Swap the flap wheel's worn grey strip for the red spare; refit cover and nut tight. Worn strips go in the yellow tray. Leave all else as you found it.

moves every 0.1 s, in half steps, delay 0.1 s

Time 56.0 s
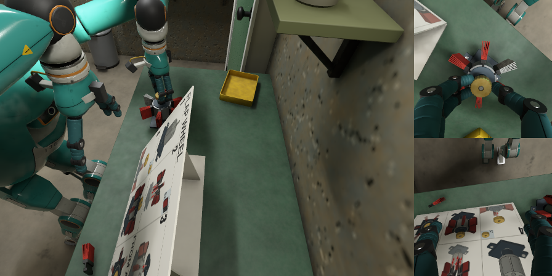C551 R454593326500600500513500599126t500425646i512574647m488574647e416554263 L475620391500600500448500586024t500520644i512479646m488478646e461577462

L498498501500456500500t500480491i500518494m500517494
L499498498500416500500t500480491i500518494m500518494e494484502
L499498498500398500500t500477490i500521493m500520493
L500498500500394500500t500478490i500520493m500519493
L500498500500394500500t500480491i500518494m500517494e492480503
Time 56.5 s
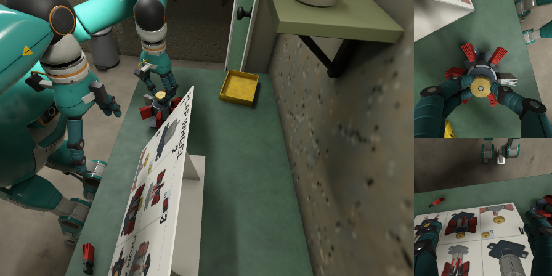C551 R454593326500600500513500599126t500425646i512574647m488574647e416555263 L474620390500600500402500522023t500519644i512479646m488478646e460574462

L500498500500394500500t500477490i500520493m500519493
L500498500500394500500t500475488i500522492m500522492
L501500502498394501500t500472486i500524490m500524491
L499498503498394501500e492484503
L499498503500394500500t500473486m500523491
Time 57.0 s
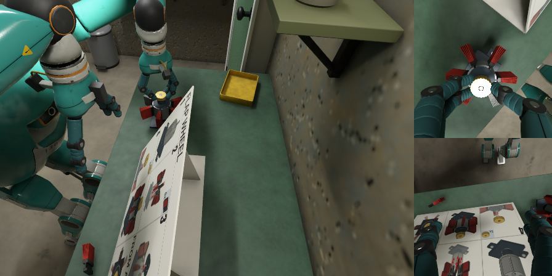C551 R454593326500600500513500599126t500425646i512574647m488574647e416555263 L475620390500600500422500437023t500519644i512479646m488479646e458570462

L499498503501394502500i500523491e493482500
L499498503499394503500
L499498503500392500500e491480501
L498498504500394500500
L498498504500394500500
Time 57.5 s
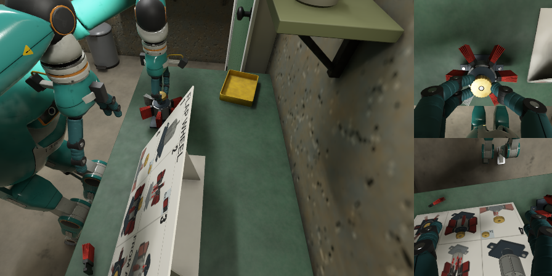C551 R454593326500600500513500599126t500425646i512574647m488574647e416554263 L475620390501600500511500401023t500520644i512480646m488479646e457565462

L498498504498394501500t500473487m500521492e490482500
L497498502498394501500
L497498502498394501500
L497498502500394500500e490480500
L497498502500394500500
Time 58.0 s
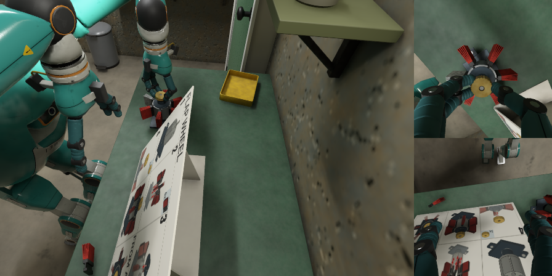C551 R454593326500600500513500599126t500425646i512574647m488574647e416555263 L476620390500600500589500455023t500520645i512480646m488479646e454561461

L497498502498396501500i500521492
L497498502498394501500e489480498
L496498501500394500500
L496498501500394500500
L496498501498394501500e488480496
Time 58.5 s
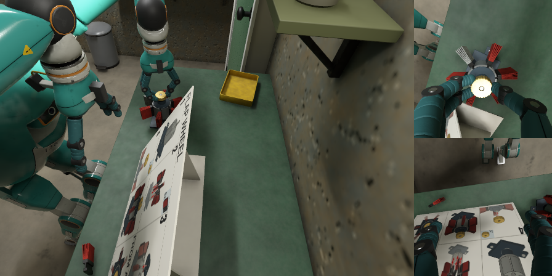C551 R454593326500600500513500599126t500425646i512574647m488574647e416554263 L475620391500600500586500551023t500520645i512480646m488479646e452556461

L497498499498396501500t500479491i500515494m500515494
L497498499500396500500t500493498i500505499m500505499
L497498499500402500500t500501500i500499500m500499500
L497498499500438500500t500502500i500498500m500498500e491484494
L498500501500478500500t500503500i500497500m500497500
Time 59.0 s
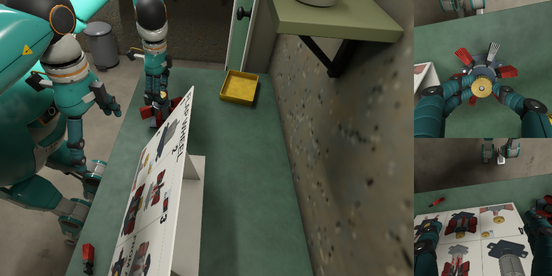C551 R454593326500600500513500599126t500425646i512574647m488574647e416555263 L475620391500600500518500598028t500522645i512478646m488477646e449551460

Lt500503500i500497500m500497500
hold
L502500499500508500500i500498500m500499500
L502500499500544500500t500502500i500498500
L500500500500584500500
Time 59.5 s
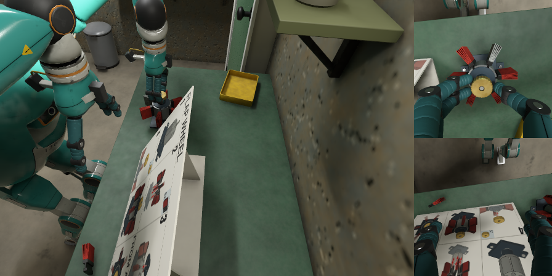C551 R454593326500600500513500599126t500425646i512574647m488574647e416555263 L475620390500600500531500595034t500526645i512475646m488474646e449552460

L502500499500602500500m500499500
L502500499500604500500t500501500i500499500e509516503
L502500499500606500500
L500500500502606499500
L500500500502606499500e508514502
